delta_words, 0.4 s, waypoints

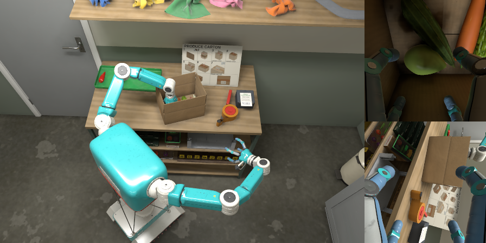R 296 1476 754, -63 37 68, 33 -67 67, 110, tips 0 -62 123, 62 0 123, 0 62 123, -62 0 124. L -71 1551 1095, 3 99 -10, 49 7 87, 99, tips 0 58 123, 54 0 123, 0 -54 123, -52 0 124. Base. Camera 1642, 0 84 54, 100 0 0

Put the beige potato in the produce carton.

R right 0 open 1t500500500i500500500m500500500r500500500 L left 7 up 166 away 4 tipaway 0 open 1t500500500i502500501m500498500r496500500 B500500500
